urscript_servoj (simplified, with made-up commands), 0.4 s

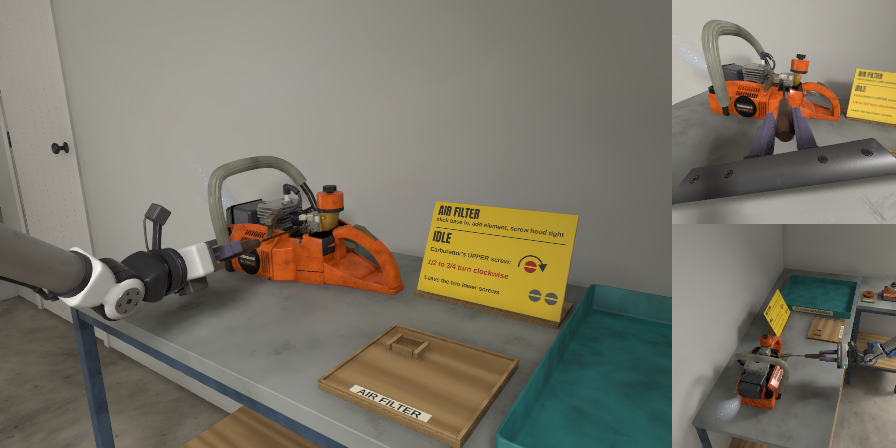R joints 77 94 -128 118 -83 -35 -38, 763 -48 134, 85 53 -5, 52 -80 32, 24. Torso joints 677. Base. Camera 554 -807 364, 47 85 -24, 87 -49 -4
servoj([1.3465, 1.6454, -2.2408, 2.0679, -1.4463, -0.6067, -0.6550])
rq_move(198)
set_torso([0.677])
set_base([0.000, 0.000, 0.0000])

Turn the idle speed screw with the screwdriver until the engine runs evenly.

servoj([1.3602, 1.6506, -2.2446, 2.0761, -1.4591, -0.6107, -0.6465])
rq_move(228)
set_base([0.000, 0.000, 0.0003])
